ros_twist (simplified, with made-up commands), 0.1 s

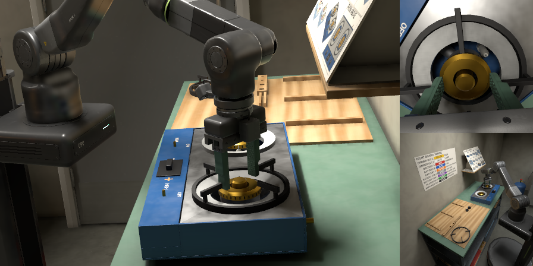R 674 -347 928, 0 0 -100, 46 89 0, 64. Base. Camera 1037 -1394 1416, -36 87 -34, 93 35 -8

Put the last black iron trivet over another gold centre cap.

twist: {linear: {x: -0.002, y: 0.003, z: 0.037}, angular: {x: 0.00, y: 0.00, z: 0.00}}
gripper: {position: 0.064}
cmd_vel: {linear: {x: 0.000, y: 0.000}, angular: {z: 0.00}}
